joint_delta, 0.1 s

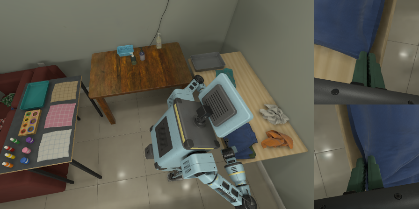R joints 94 48 -89 140 -141 71 -1, 402 -100 862, 44 35 -83, 88 2 48, 7. L joints 94 53 -91 142 -143 68 1, 395 117 860, 45 -36 -82, -88 -2 -48, 3. Torso joints 403. Base. Camera -195 -453 2207, 5 55 -83, 99 -14 -4

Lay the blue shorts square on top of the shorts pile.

R499501500498500499499499 L497498500500495504506499
